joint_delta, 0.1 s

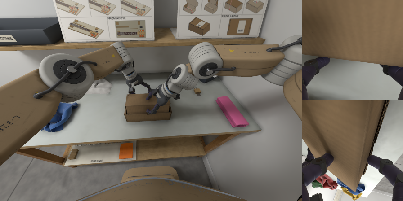R joints 100 20 -96 106 -53 -5 -8, 419 -8 917, 21 50 -84, -97 1 -24, 50, tips 0 -37 146, 0 30 146. L joints 97 -15 -135 26 -47 51 65, 549 27 864, 5 -31 -95, 1 95 -31, 70, tips 0 44 145, 0 -43 147. Torso joints 445. Base. Head -3 49. Camera 106 -5 1311, 65 -3 -76, -5 -100 0

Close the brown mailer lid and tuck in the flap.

R498481511407476631491499t500505499i500503500 L500500500500500500500501t500500501i500500500
